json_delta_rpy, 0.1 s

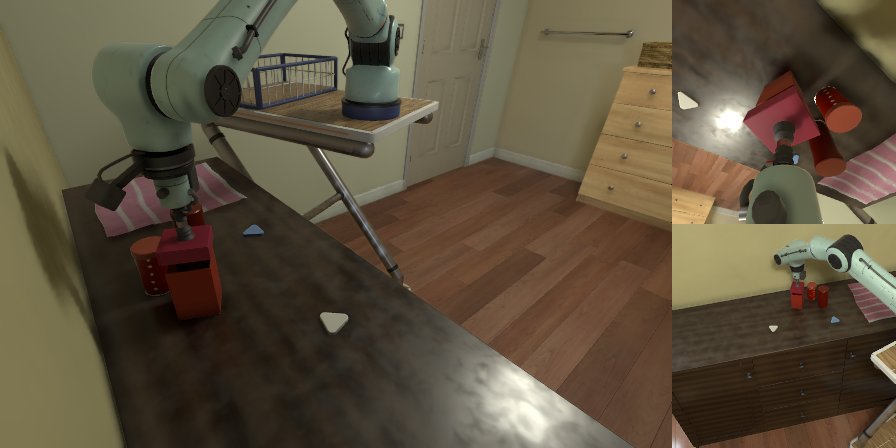R 364 -768 127, 0 0 -100, -86 -50 0, 0. Camera 764 -991 385, -48 72 -50, 83 56 0

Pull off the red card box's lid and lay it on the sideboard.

{"arm": {"position": {"x": 1.4, "y": 1.1, "z": 2.3}}}
